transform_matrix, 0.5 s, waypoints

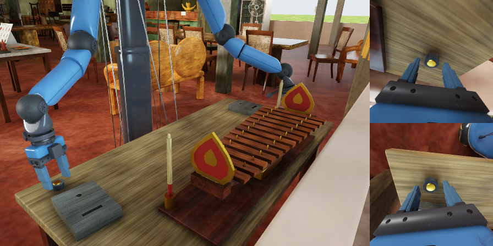R 423 -499 30, 12 8 -99, -55 83 0, 58. L 494 539 32, 29 19 -94, -55 84 0, 58. Base. Camera 1185 -551 503, -76 51 -40, 55 83 1
right matrix: -0.824 -0.553 0.124 0.423 -0.546 0.833 0.085 -0.499 -0.150 0.002 -0.989 0.030; gripper: 0.058
left matrix: -0.787 -0.548 0.285 0.494 -0.514 0.837 0.190 0.539 -0.343 0.003 -0.939 0.032; gripper: 0.058
base: 0.000 0.000 0.000

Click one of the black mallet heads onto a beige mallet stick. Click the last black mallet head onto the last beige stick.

right matrix: -0.824 -0.553 0.125 0.424 -0.546 0.834 0.084 -0.499 -0.151 0.001 -0.989 0.017
left matrix: -0.787 -0.547 0.286 0.494 -0.513 0.837 0.191 0.539 -0.344 0.004 -0.939 0.018
